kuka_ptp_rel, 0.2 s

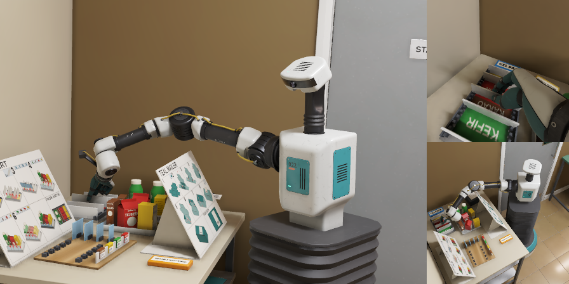R joints -33 107 58 -109 67 -40, 314 -795 925, 23 -42 -88, -79 -60 8, 0, tips 16 41 125, 23 55 125, 7 54 125, -10 43 56, -22 42 51. Torso joints 286. Base. Camera 1519 1048 1470, -70 -70 -14, -71 70 5

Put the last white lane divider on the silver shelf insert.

PTP_REL {A1 -3.44, A2 1.02, A3 -0.79, A4 2.23, A5 -2.01, A6 1.01}
SET_thumb({thumb_x -1.1, thumb_y -0.1, thumb_z -0.2})
